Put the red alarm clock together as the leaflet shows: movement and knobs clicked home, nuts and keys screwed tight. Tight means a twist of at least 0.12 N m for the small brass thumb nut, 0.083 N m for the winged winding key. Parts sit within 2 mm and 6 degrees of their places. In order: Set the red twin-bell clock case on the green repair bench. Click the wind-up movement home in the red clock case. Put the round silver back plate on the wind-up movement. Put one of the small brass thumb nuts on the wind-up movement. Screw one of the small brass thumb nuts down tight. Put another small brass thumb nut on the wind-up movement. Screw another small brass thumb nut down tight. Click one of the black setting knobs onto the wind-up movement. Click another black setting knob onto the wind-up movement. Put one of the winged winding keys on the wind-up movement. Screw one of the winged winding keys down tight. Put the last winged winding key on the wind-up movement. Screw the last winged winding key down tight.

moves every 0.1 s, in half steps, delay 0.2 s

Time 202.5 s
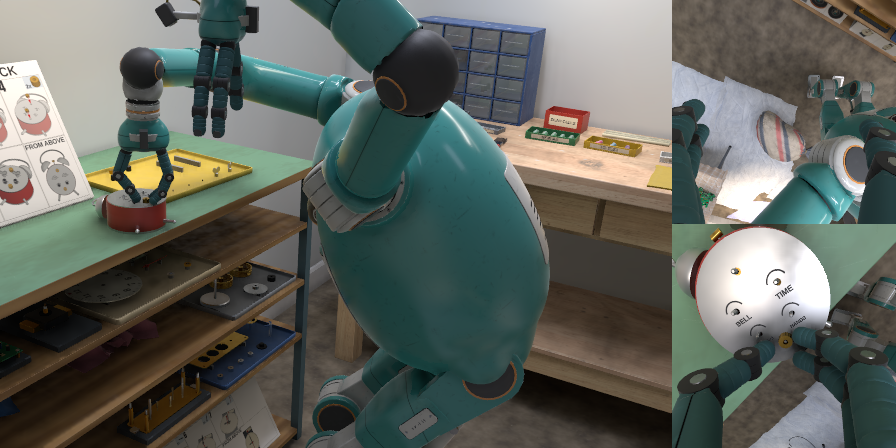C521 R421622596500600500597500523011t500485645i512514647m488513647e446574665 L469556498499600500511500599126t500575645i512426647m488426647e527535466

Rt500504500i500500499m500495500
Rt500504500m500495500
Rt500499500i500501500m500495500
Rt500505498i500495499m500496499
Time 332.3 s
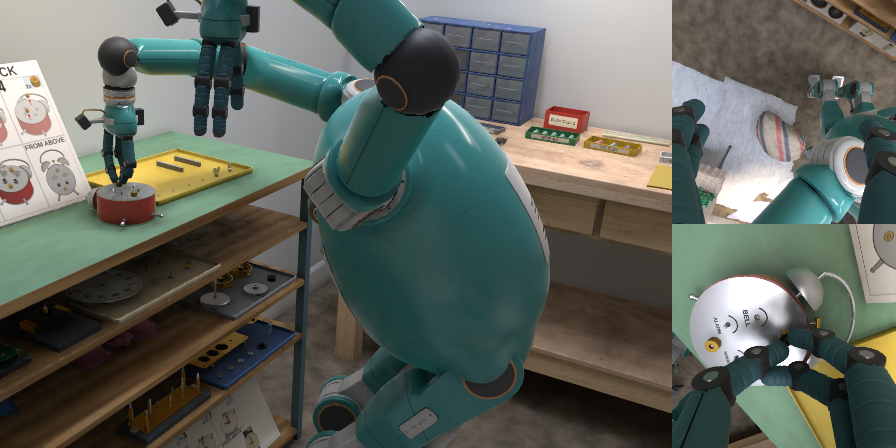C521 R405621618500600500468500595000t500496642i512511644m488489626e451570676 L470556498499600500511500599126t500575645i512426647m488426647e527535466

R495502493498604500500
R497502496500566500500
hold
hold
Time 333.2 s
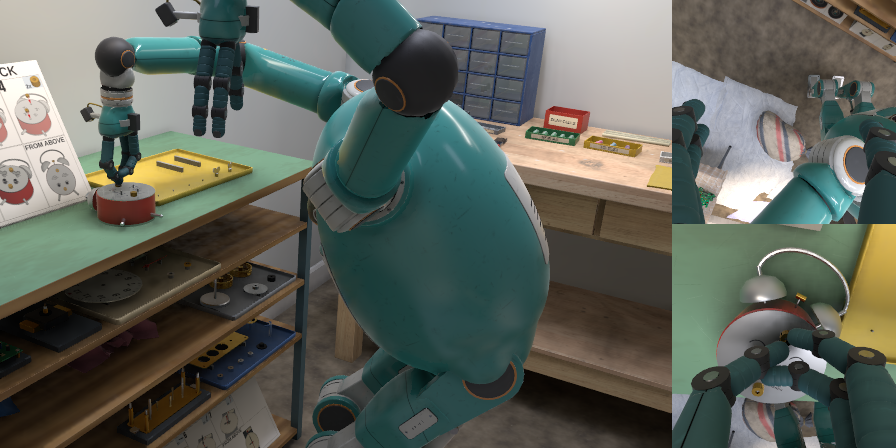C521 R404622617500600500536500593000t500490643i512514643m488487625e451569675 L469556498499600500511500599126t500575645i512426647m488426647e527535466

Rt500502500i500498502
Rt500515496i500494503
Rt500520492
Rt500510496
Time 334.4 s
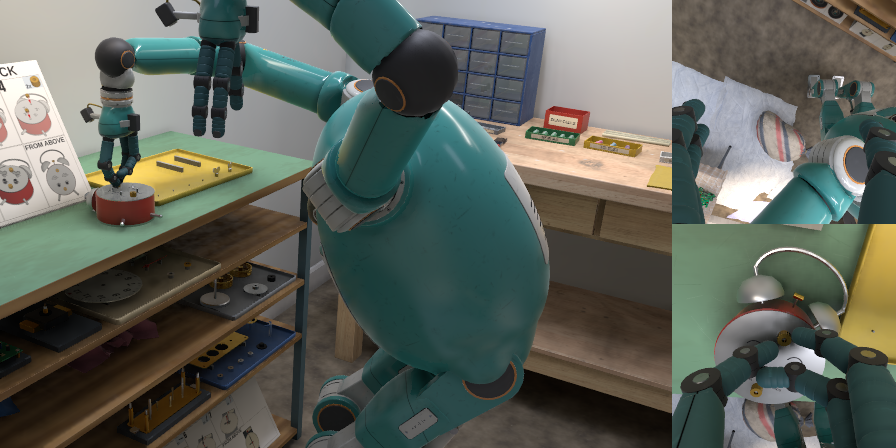C521 R404622617500600500536500593000t500486644i512515646m488486624e451569675 L469556498499600500511500599126t500575645i512426647m488426647e527535466

hold
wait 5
R498492500500482500500t500501500m500529522
R496484499500458500500
R496486497500434500500
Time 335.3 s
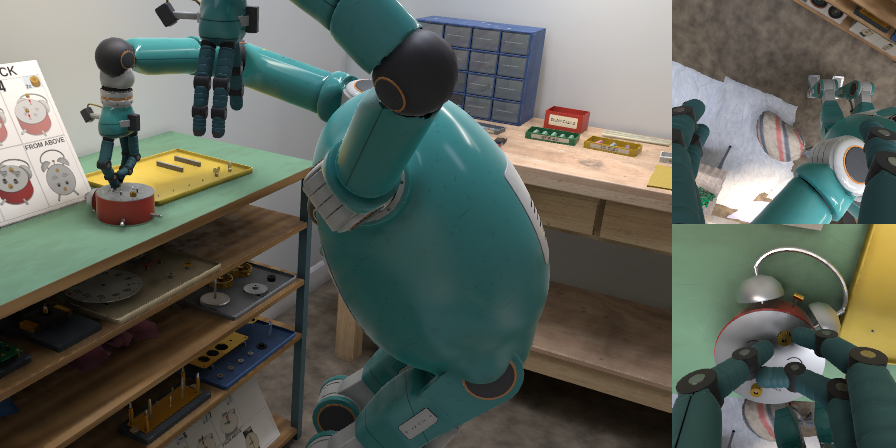C521 R404621617500600500531500595002t500483645i512515646m488489628e451569675 L469556498499600500511500599126t500575645i512426647m488426647e527535466

R496494497500418500500
R498500498500410500500e499502496
R498500498500408500500
R498498500500406500500
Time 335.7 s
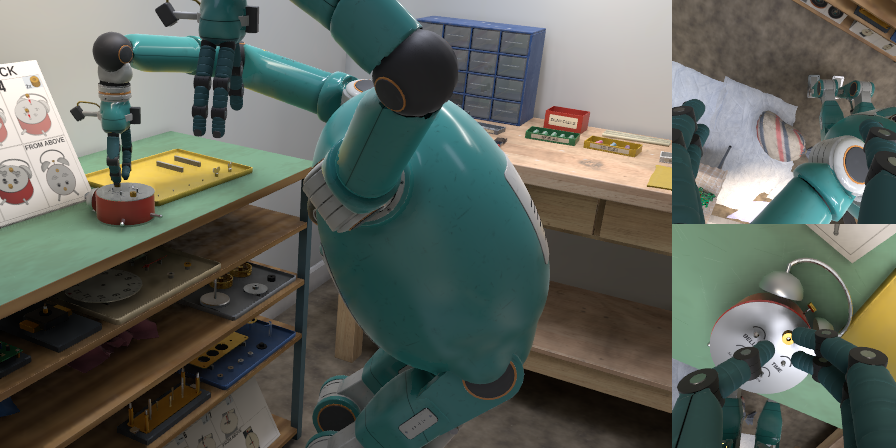C521 R403619616500600500467500594014t500483645i512515646m488514646e450570674 L469556498499600500511500599126t500575645i512426647m488426647e527535466

R498500500500408500500
R498500498500408500500
R498500498500408500500e500500498
R498500500500408500500
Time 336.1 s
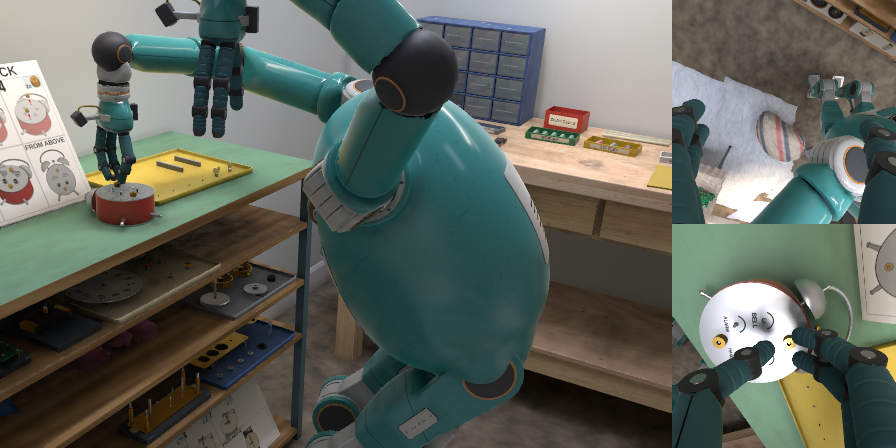C521 R403619616500600500419500559014t500483645i512515646m488514646e449572673 L469556498499600500511500599126t500575645i512426647m488426647e527535466

R498500500500406500500
R498500500500406500500
R498500500500408500500
R498500498500408500500e498500498
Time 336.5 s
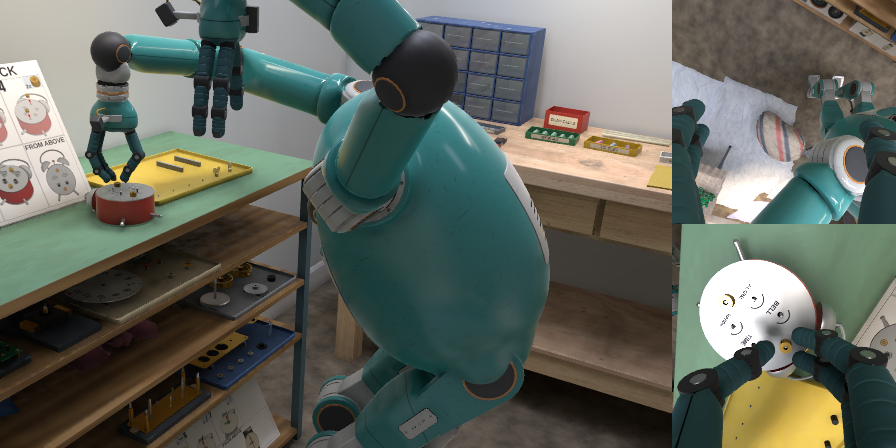C521 R403619616500600500401500486014t500483645i512515646m488514646e449572673 L469556498499600500511500599126t500575645i512426647m488426647e527535466

R498500498500408500500
R498500500500406500500
R498500500500406500500
R498500500500408500500
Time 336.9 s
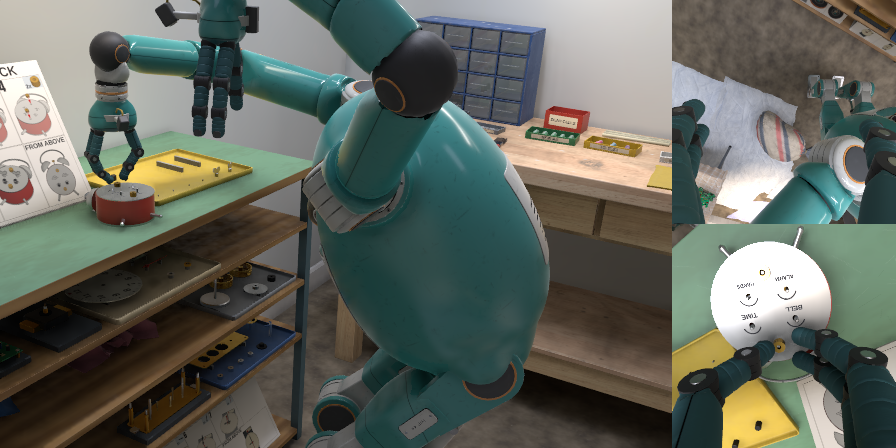C521 R402619616500600500427500432014t500483645i512515646m488514646e449573672 L470556498499600500511500599126t500575645i512426647m488426647e527535466

R498500498500408502500e498498498
R498500498500408502500
R498498500502408500500
R498500500502408500500
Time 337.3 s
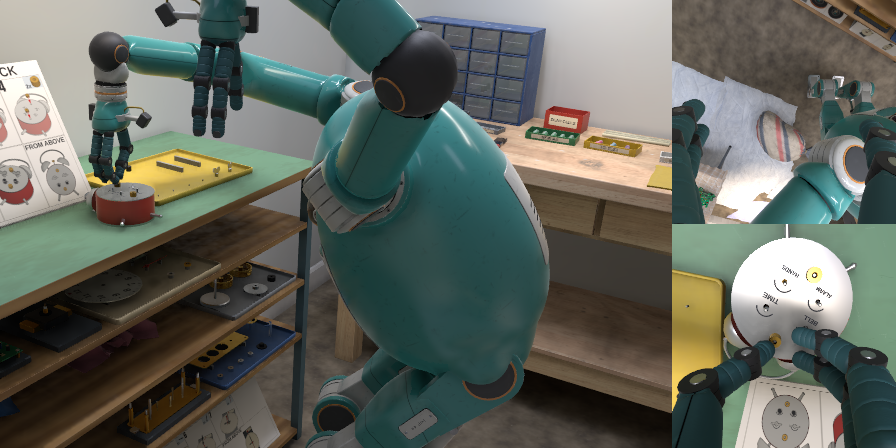C521 R402619615500600499487499401014t500483645i512515646m488514646e449574672 L469556498499600500511500599126t500575645i512426647m488426647e527535466

R496502497500408500500
R498500498500408500500e498502498
R498498498500408500500
R498498500500408500500
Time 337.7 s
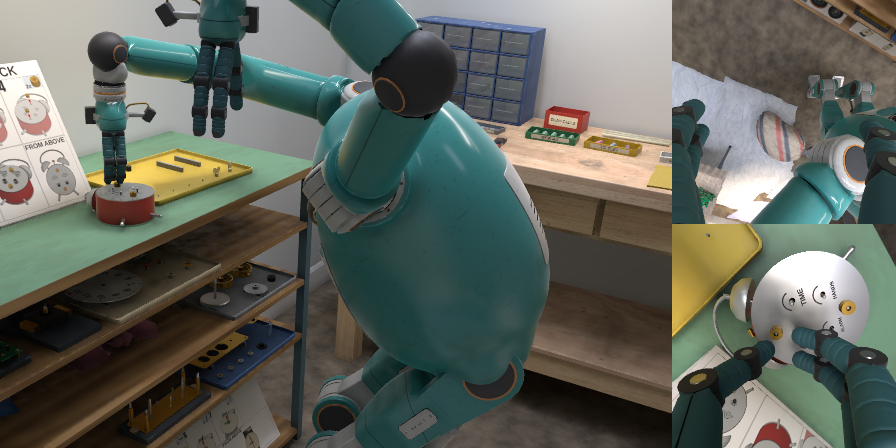C521 R401619615500600500553500415014t500483645i512515646m488514646e448575671 L469556498499600500511500599126t500575645i512426647m488426647e527536466

R496500499500414500500e499496496
R498502500500446500500
R500500498500480500500
hold
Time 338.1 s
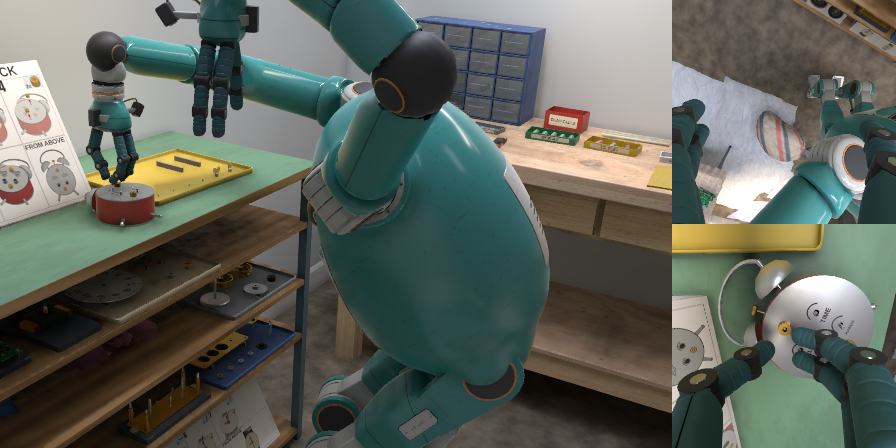C521 R401619615500600500590500457014t500483645i512515646m488514646e448575671 L469556498499600500511500599126t500575645i512426647m488426647e527535466

hold
R501500506502496500500
R505502511502494500500
R505508509
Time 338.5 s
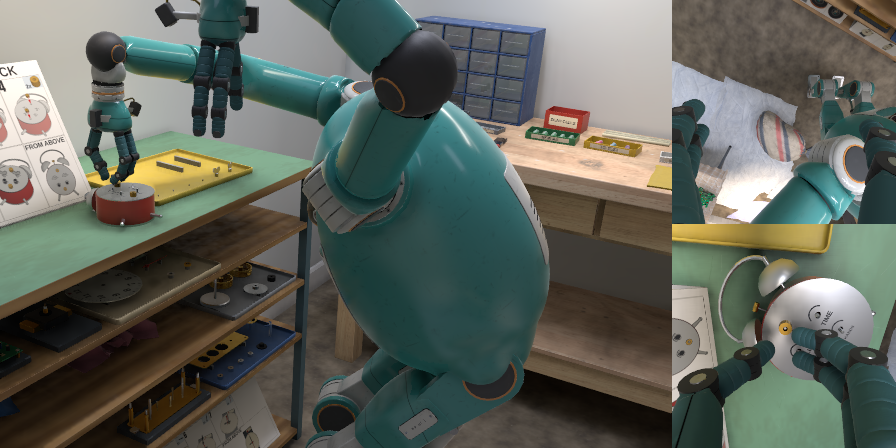C521 R401619615500600500592500460014t500483645i512515646m488514646e448575671 L469556498499600500511500599126t500575645i512426647m488426647e527535466

R501512504
R500514502
R500510500
R500506500
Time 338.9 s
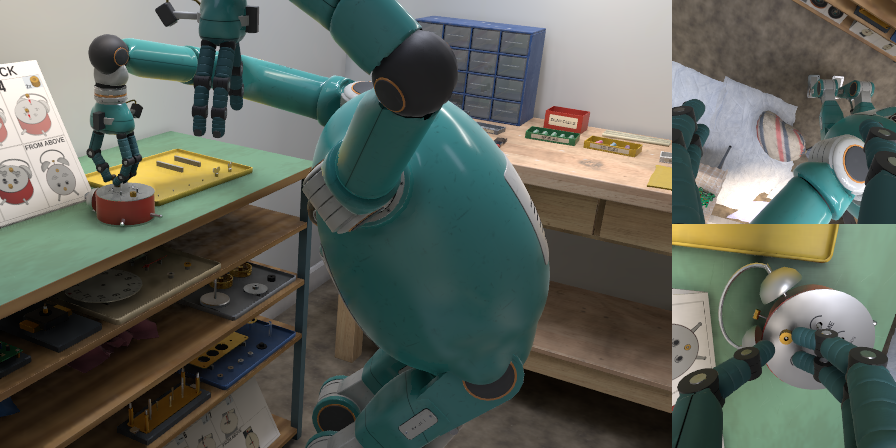C521 R402621616500600500592500461014t500483645i512515646m488514646e448576672 L469556498499600500511500599126t500575645i512426647m488426647e527535466

hold
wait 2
Rt500505500i500496500m500496500
hold
Ri500496500m500496500
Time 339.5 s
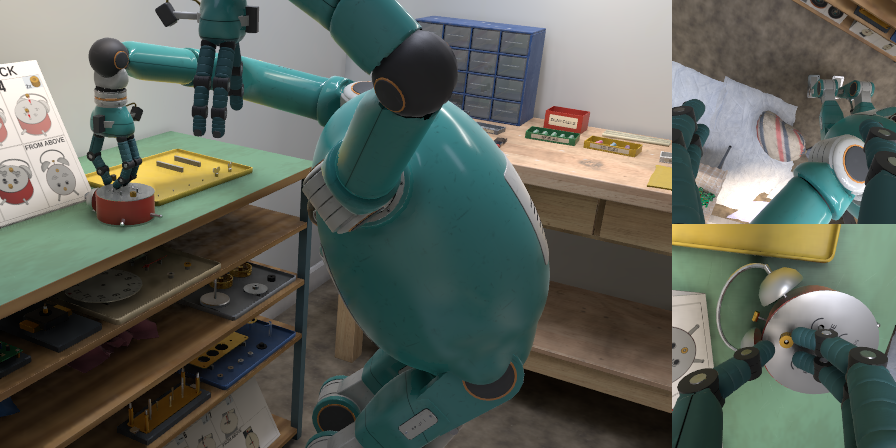C521 R402622616500600500592500461013t500484645i512514646m488514646e448577673 L469556498499600500511500599126t500575645i512426647m488426647e527535466

Rt500505500i500501500m500496500
Rt500505500m500496500
Rm500496500
Rt500499500m500496500
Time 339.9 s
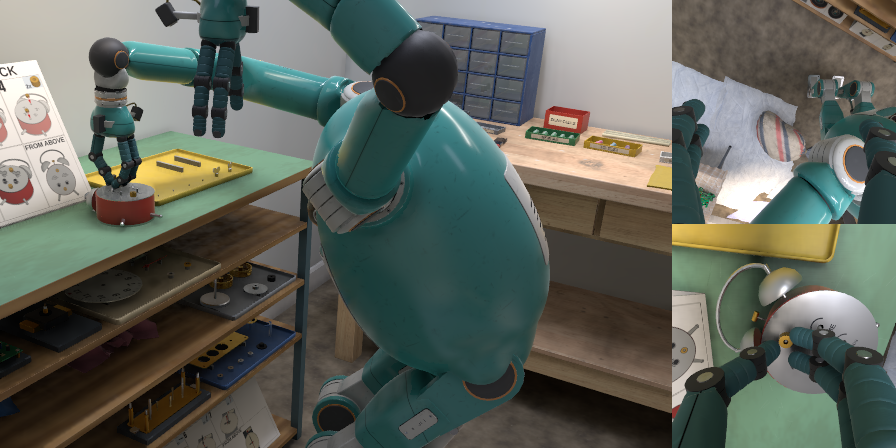C521 R402622616500600500592500461005t500490646i512514647m488509646e448577673 L469556498499600500511500599126t500575645i512426647m488426647e527535466

Rt500506497i500495498m500497498
Rt500519490i500484494m500487494
Rt500530481i500475489m500479488
Rt500529480i500475487m500480488
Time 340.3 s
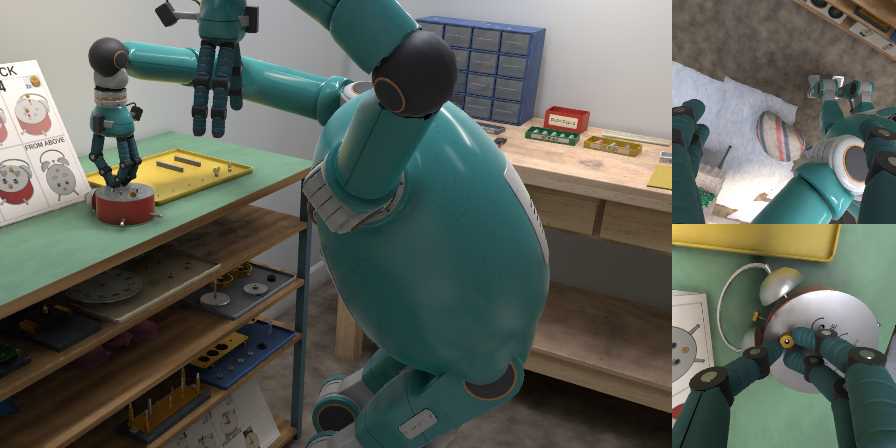C521 R402622616500600500592500461000t500493644i512513646m488504645e448576673 L469556498499600500511500599126t500575645i512426647m488426647e527535466

Rt500524483i500479489m500483490
hold
Rt500525483i500478489
Rt500525482i500477488m500484490
R500506500t500526482m500483490
R500510500t500527480i500476487m500483489
R500514500
R500518500
R500520500500512500500
R498522502500534500500
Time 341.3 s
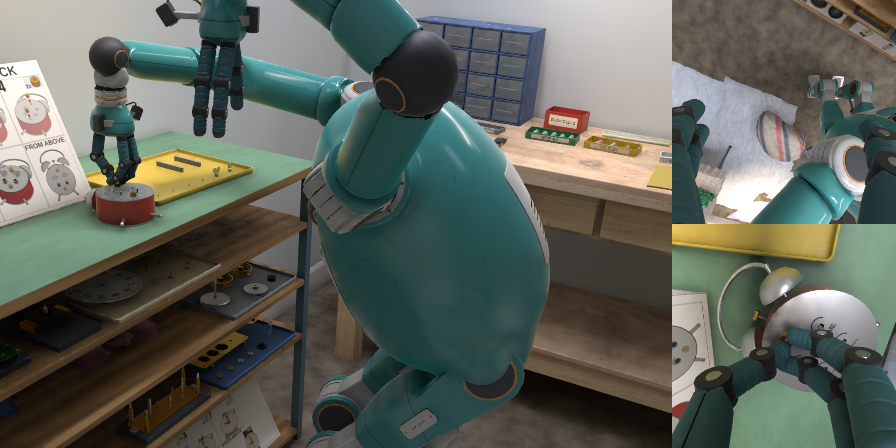C521 R402621616500600500592500461000t500497643i512511645m488500643e448576673 L470556498499600500511500599126t500575645i512426647m488426647e527535466

R498520502500550500500
R498520502500556498500
R498520502500556498500
R498520502500556500500
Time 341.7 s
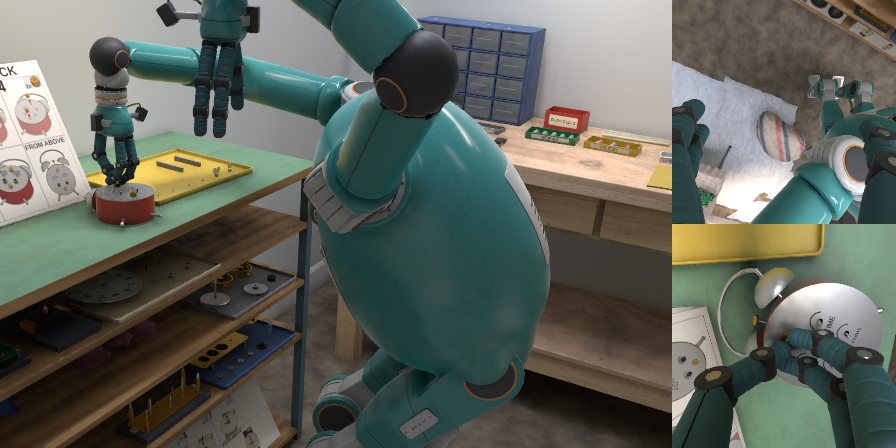C521 R401621617499600501579501438000t500497642i512511645m488500643e448577673 L470556498499600500511500599126t500575645i512426647m488426647e527535466

R500520502500558500500e503502506
R500520502498558500500
R500520502500556500500
R500520502500556500500
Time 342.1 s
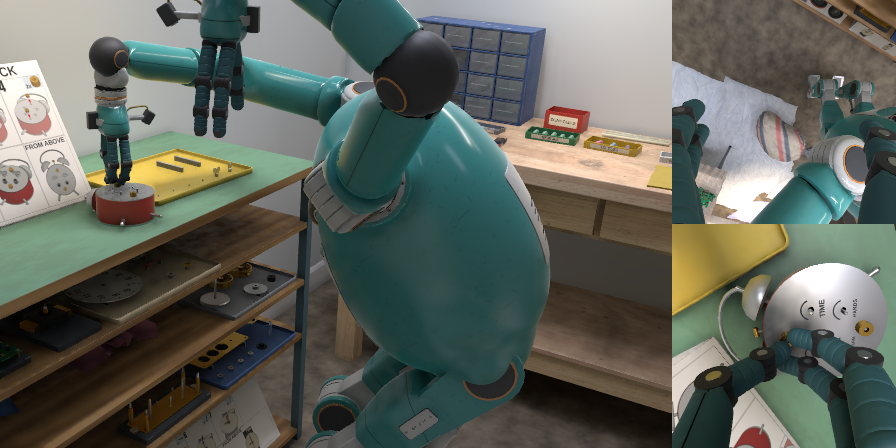C521 R401621617499600500542500409000t500497642i512511645m488500643e449576673 L470556498499600500511500599126t500575645i512426647m488426647e527535466

R500520502500558498500
R500520502500558498500
R500520502500556500500
R500520502500556500500e501502506
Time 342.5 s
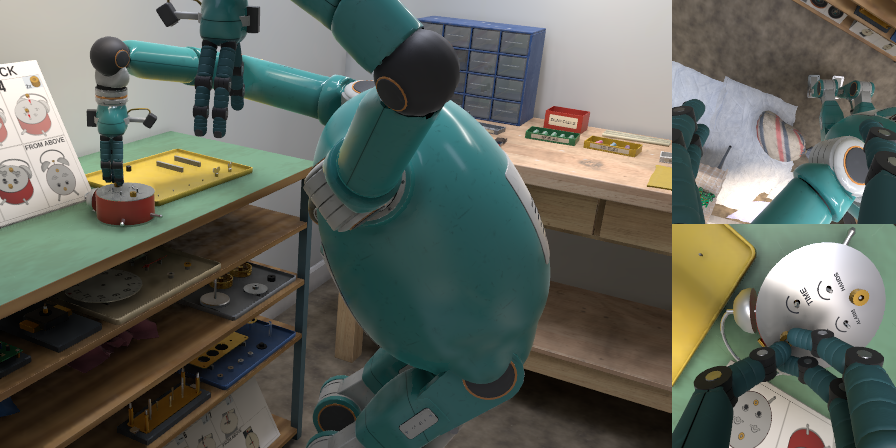C521 R401621618500600500506500400000t500497642i512511645m488500643e449576674 L470556498499600500511500599126t500575645i512426647m488426647e527535466

R500520502500558500500
R500520502500558500500
R500520502500558500500
R500520502500558498500
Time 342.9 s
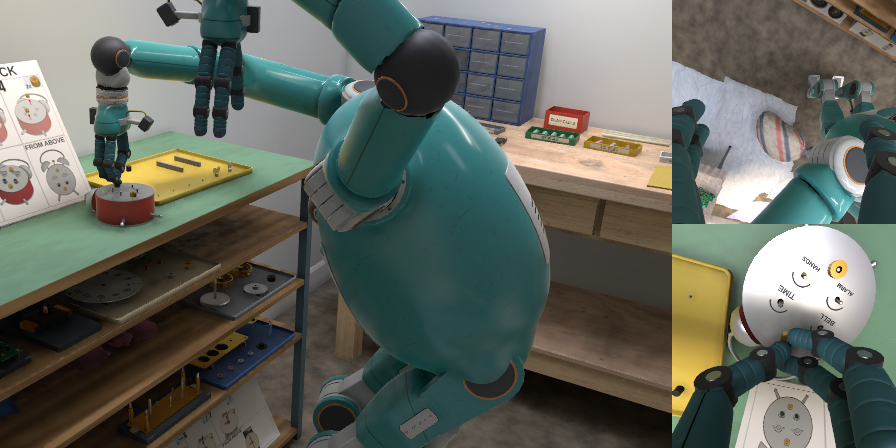C521 R402622618499600500465500406000t500497642i512511645m488500643e449576675 L470556498499600500511500599126t500575645i512426647m488426647e527535466

R500520502500558498500
R500520502502556500500e501504504
R500520502502556500500e501502504
R500520502500558498500e501504504
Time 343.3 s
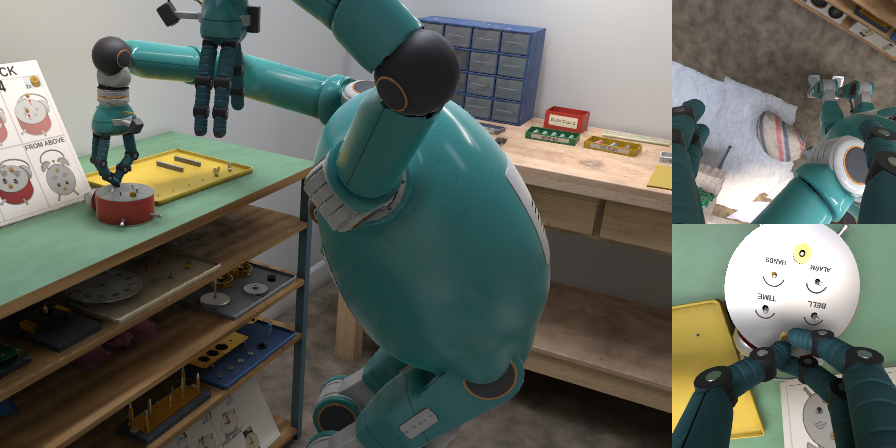C521 R402622619499600500427499432000t500497642i512511645m488500643e450576675 L470556498499600500511500599126t500575645i512426647m488426647e527535466

R500520502500558498500e500506502
R500520502500558500500e501504504
R500520502502558500500e502500502
R500520502502558498500
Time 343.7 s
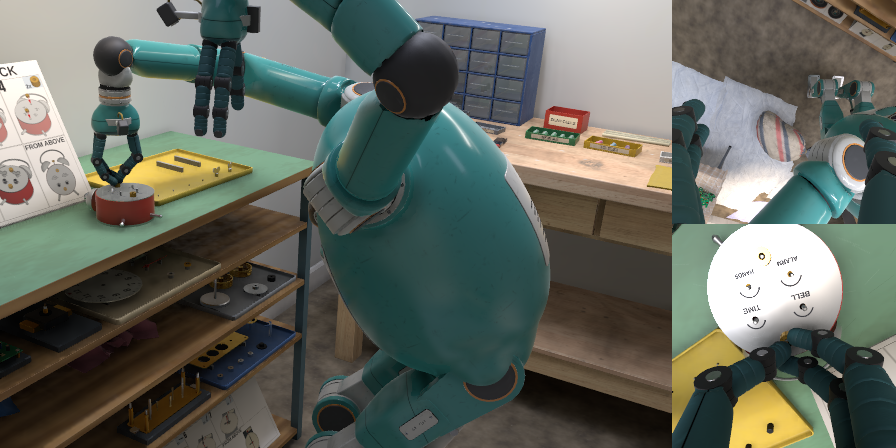C521 R403622619499600500405499468000t500497642i512511645m488500643e450575676 L470556498499600500511500599126t500575645i512426647m488426647e527536466

R500520502500558498500
R500520502500558500500
R500520502502544500500
R498520502502522498500
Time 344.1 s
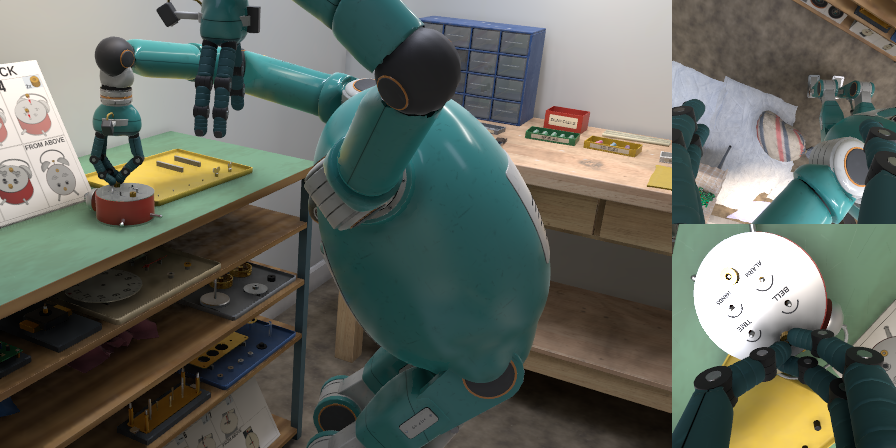C521 R404622619499600499400499504000t500497642i512511645m488500643e450574676 L470556498499600500511500599126t500575645i512426647m488426647e527535466

hold
hold
R498520502500516498500
R498520502500530498500
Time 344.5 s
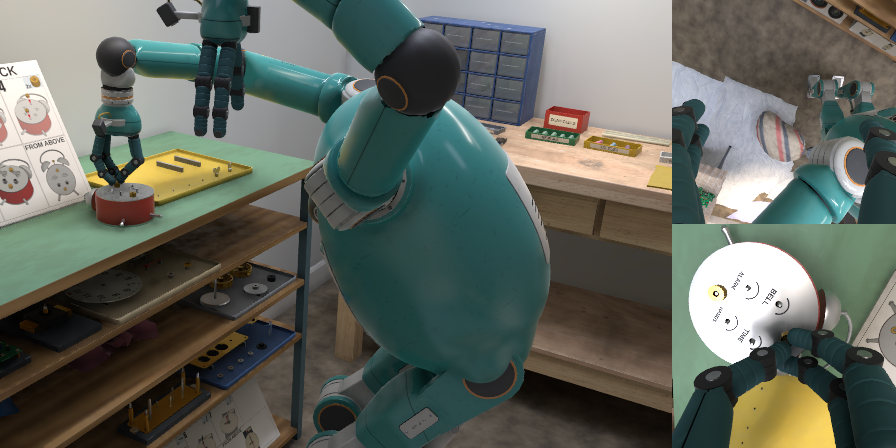C521 R404622618499600500402499518000t500498642i512511645m488500643e450574676 L470556498499600500511500599126t500575645i512426647m488426647e527535466

R498520502502534498500
R498520502502532498500
R498520502502520498500
R497520504500508498500
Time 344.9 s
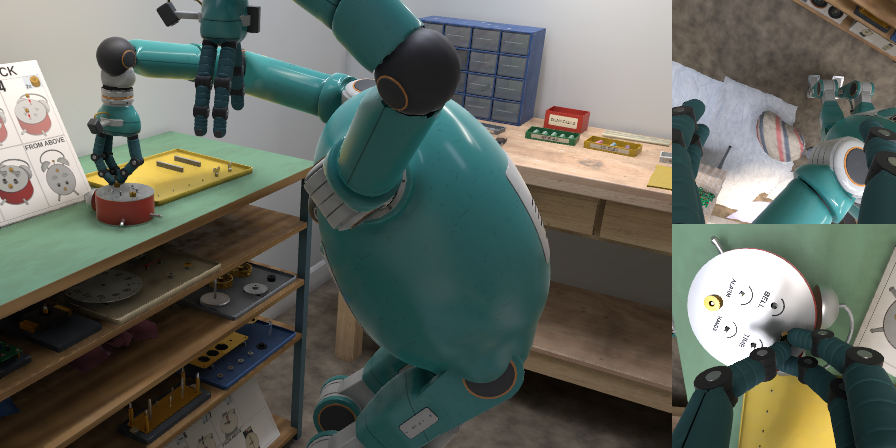C521 R404622618499600500407499536000t500498642i512511645m488500643e450574676 L470556498499600500511500599126t500575645i512426647m488426647e527535466

hold
hold
R498520502502516498500
R498520502502530498500
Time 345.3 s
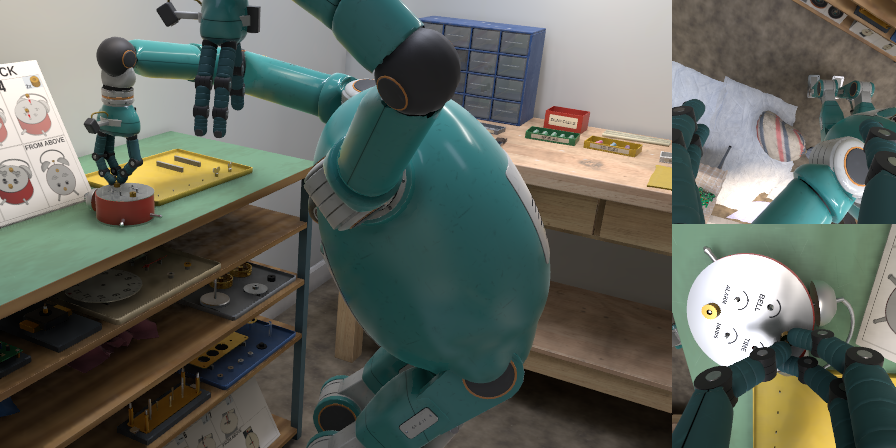C521 R404622618499600499409499541000t500498642i512511645m488500643e450574676 L470556498499600500511500599126t500575645i512426647m488426647e527535466

R498520502502534498500
R498520502500532498500
R497520504500520498500
R497520504
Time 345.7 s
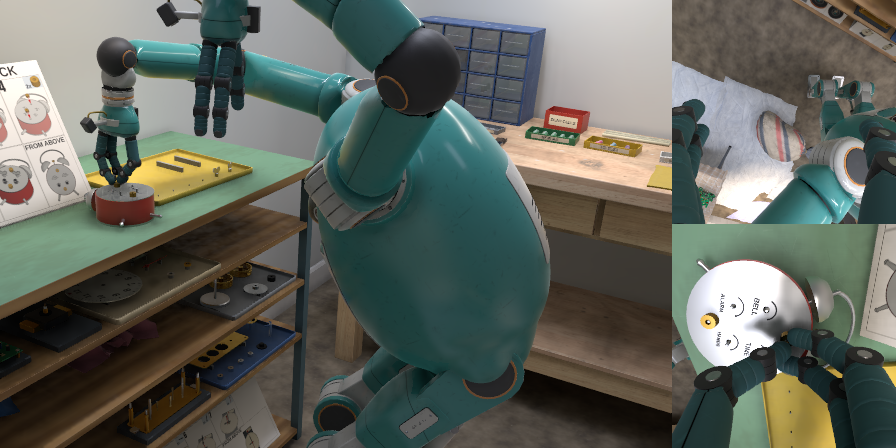C521 R404622618499600500418499558000t500498642i512511645m488500643e450574676 L470556498499600500511500599126t500575645i512426647m488426647e527535466

R497520504502504498500
hold
hold
R497520504500516498500
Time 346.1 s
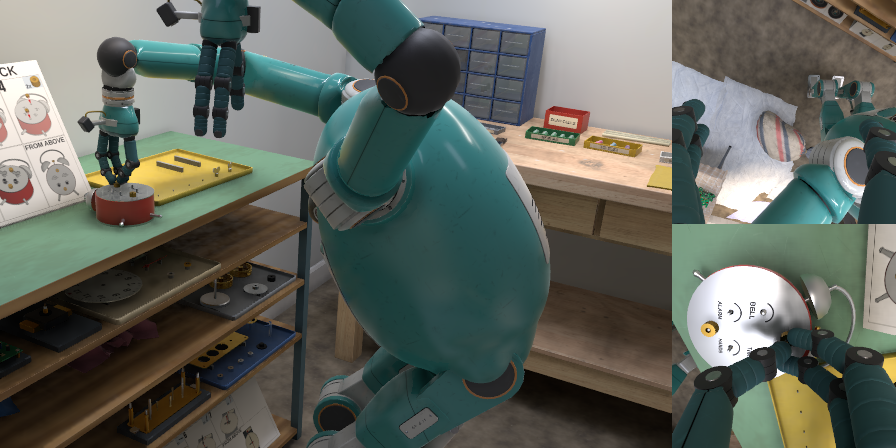C521 R404622618499600500422499562000t500498642i512511645m488500643e450574676 L470556498499600500511500599126t500575645i512426647m488426647e527535466

R498520502500528498500
R498520502502534498500e500502500
R498520502502532498500e500502500
R497520504501522496500e500502500
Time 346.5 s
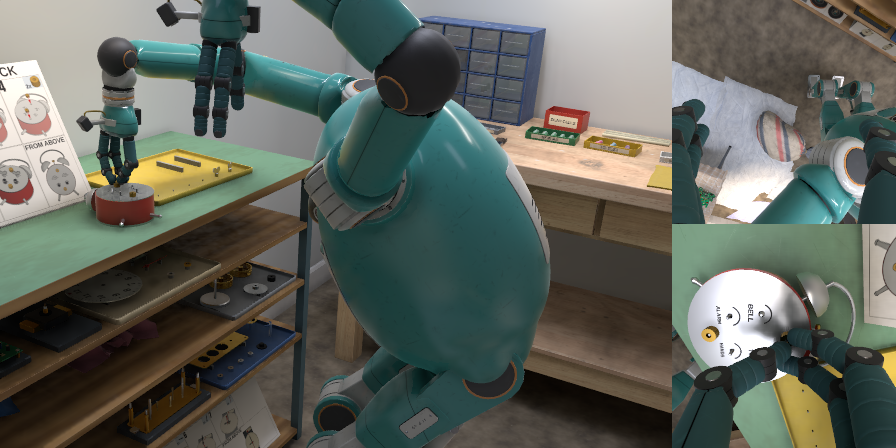C521 R404622618499600500432499573000t500498642i512511645m488500643e450574676 L470556498499600500511500599126t500575645i512426647m488426647e527535466

Re500504500
hold
R499520504502502498500
hold
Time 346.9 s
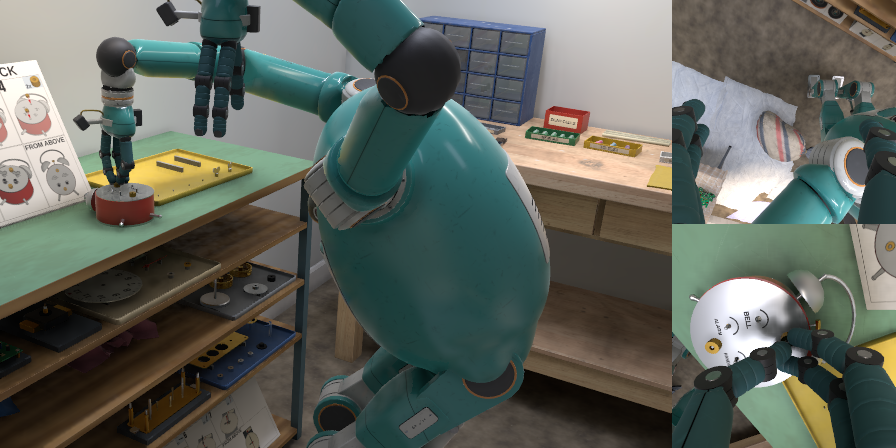C521 R404622617499600500439500579000t500498642i512511645m488500643e450573676 L470556498499600500511500599126t500575645i512426647m488426647e527534465

hold
R497520504500516498500
R497520504500528498500
R499520504500534498500
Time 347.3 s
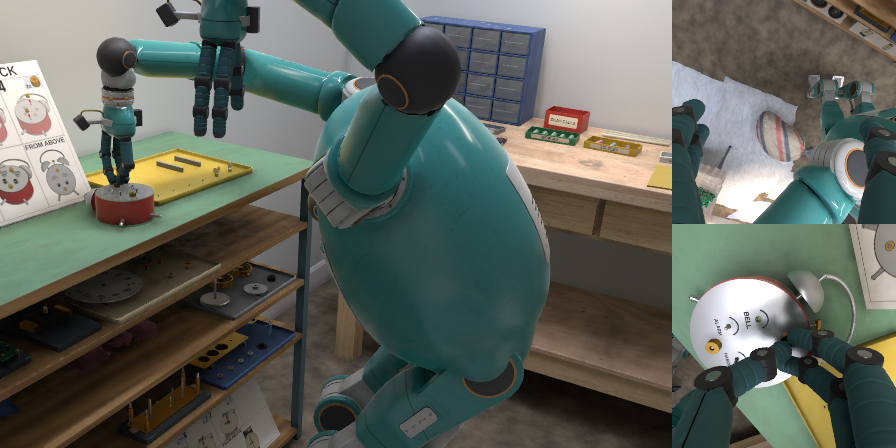C521 R404622617499600500440499580000t500498642i512511645m488500643e450573676 L470556498499600500511500599126t500575645i512426647m488426647e527534465

R499520504502534498500
R499520504503522496500
hold
Rt500525482
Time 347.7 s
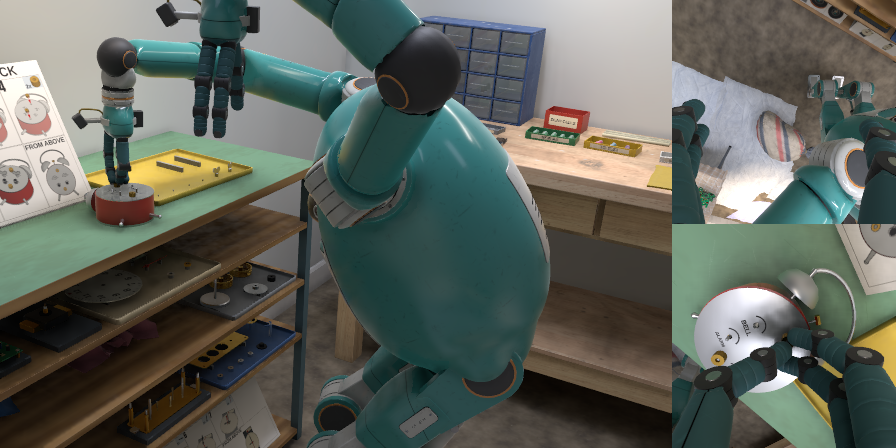C521 R404622617499600500459499591000t500498642i512511645m488500643e450573675 L470556498499600500511500599126t500575645i512426647m488426647e527534465

hold
R501520506500504498500
R501520506500516498500
R499520506501528496500
R501520504503534496500
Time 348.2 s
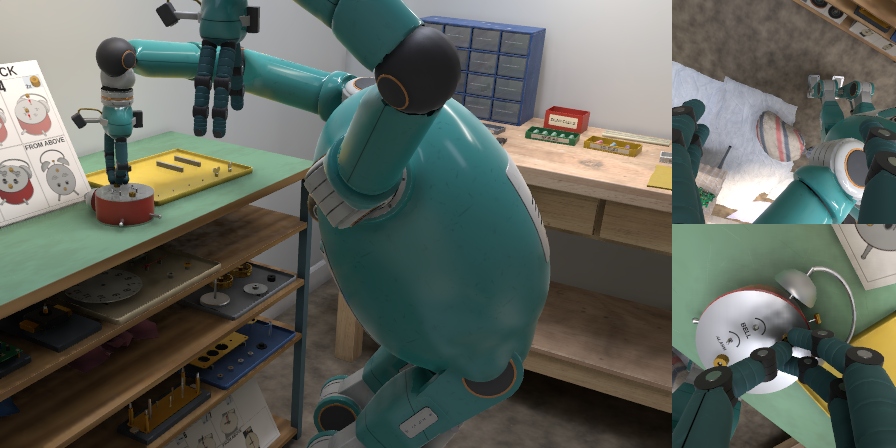C521 R404622617498600500462500592000t500498642i512511645m488500643e450573675 L470556498499600500511500599126t500575645i512426647m488426647e527534465

R501520504502532498500
R501520506500522498500
R503520506501510496500
R503520506
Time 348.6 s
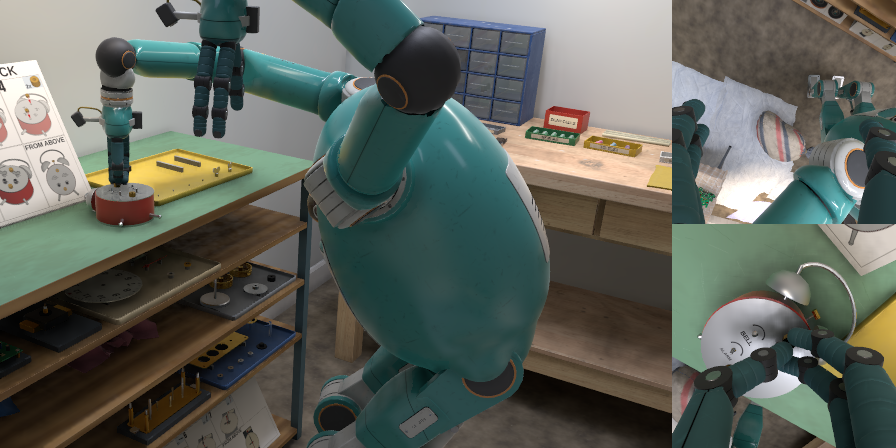C521 R404622616498600500483500598000t500499641i512511645m488499642e450573675 L470556498499600500511500599126t500575645i512426647m488426647e527534465

hold
R503520506503504496500
R503520504503514496500
R501520504501528496500
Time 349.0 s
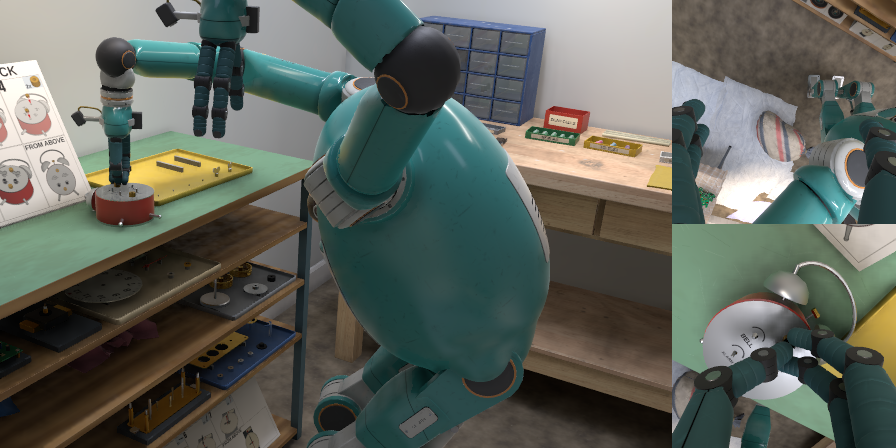C521 R404622616498600500484500599000t500499641i512511645m488499642e450573675 L470556498499600500511500599126t500575645i512426647m488426647e527534465

R501520504501534496500
R503520504501532496500
R503520504501520496500
hold
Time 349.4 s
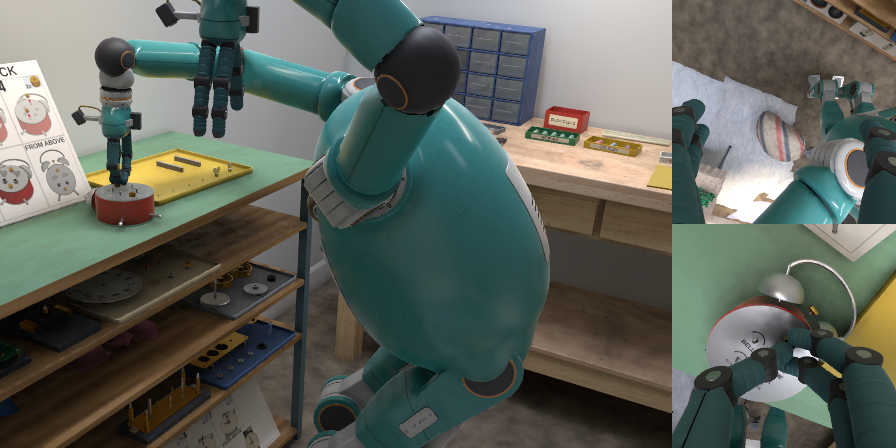C521 R403622616498600500505500600000t500499641i512510645m488499642e450573675 L470556498499600500511500599126t500575645i512426647m488426647e527534465

hold
R502514502
R498508502
R498502502
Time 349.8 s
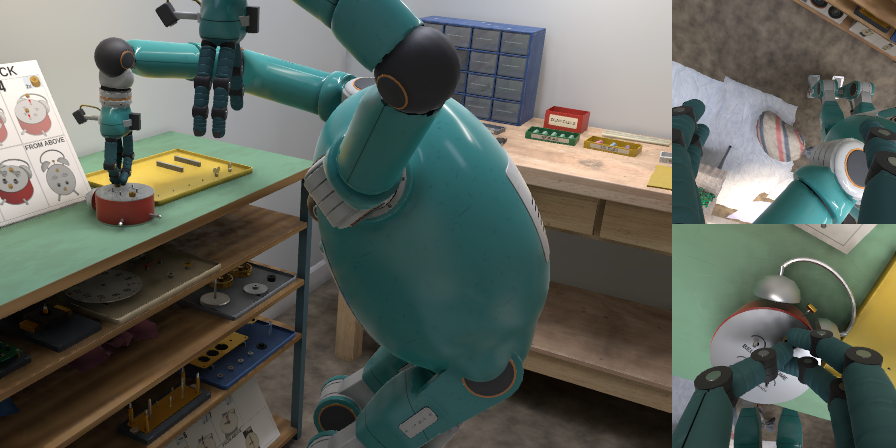C521 R403622616499600500507500600000t500499641i512510645m488499642e450573674 L470556498499600500511500599126t500575645i512426647m488426647e527534465

R498498502
hold
R500498500t500520487i500480490m500487493
Rt500515491i500484493m500491495
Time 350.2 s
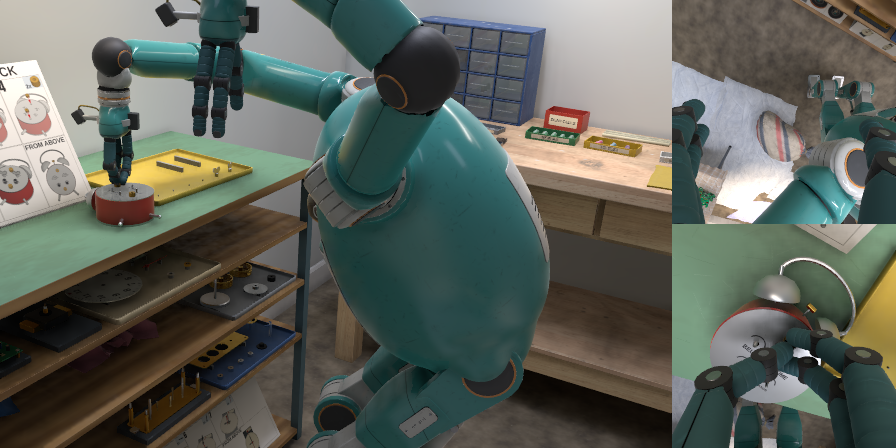C521 R403621616500600500508500600000t500499641i512510645m488499642e449573674 L469556498499600500511500599126t500575645i512426647m488426647e527534466

hold
Rt500513493i500486494m500492496
R500498500t500507496i500491496m500497498
Rt500495501i500499499m500506502
Rt500486504i500505501m500513503
Rt500486504i500506501m500512503
Rt500489503
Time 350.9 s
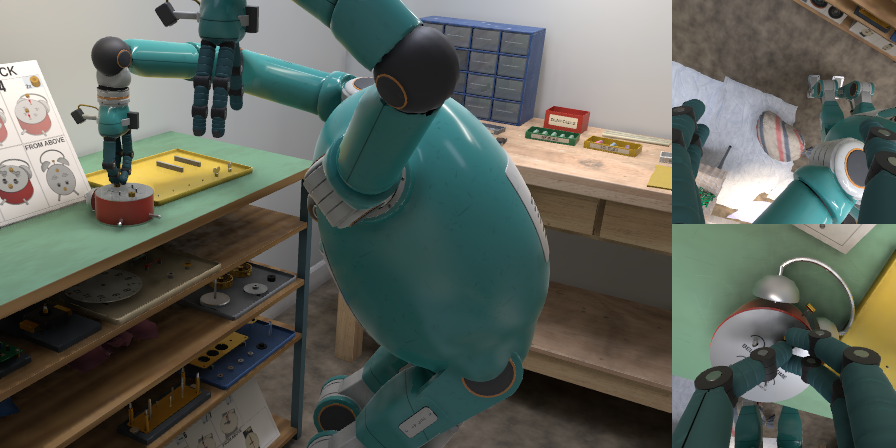C521 R403621616500600500508500600001t500492644i512511646m488508645e449573674 L469556498499600500511500599126t500575645i512426647m488426647e527534465

hold
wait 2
R500500500
R500498500
R500494500e500488500
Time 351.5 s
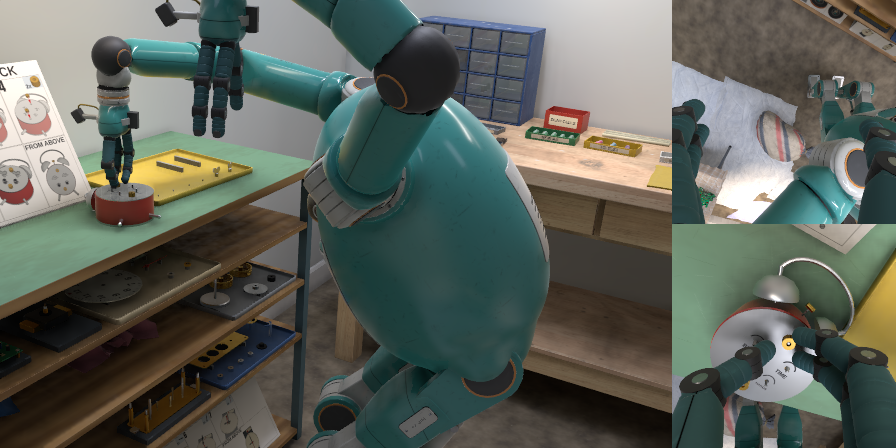C521 R403621616500600500508500600013t500484646i512515646m488514647e449573674 L469556498499600500511500599126t500575645i512426647m488426647e527534465

R500492500
R500492500
R500490500
hold
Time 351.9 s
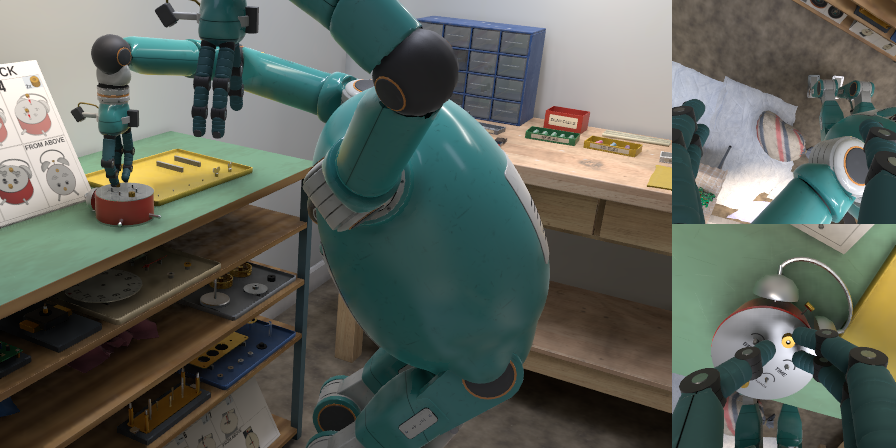C521 R403620616500600500508500600014t500484646i512515647m488514647e450571673 L470556498499600500511500599126t500575645i512426647m488426647e527535466

hold
hold
R503500504500472500500
R507500507500442500500
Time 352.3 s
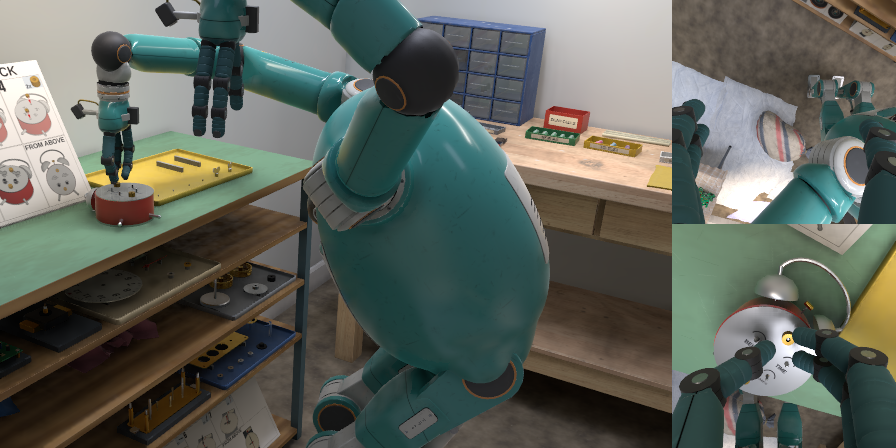C521 R403619616500600500508500600014t500484646i512515647m488514647e450571673 L469556498499600500511500599126t500575645i512426647m488426647e527535466

R509500509502430500500
R509500507502430500500
R507500507500434500500
R507500509500440500500
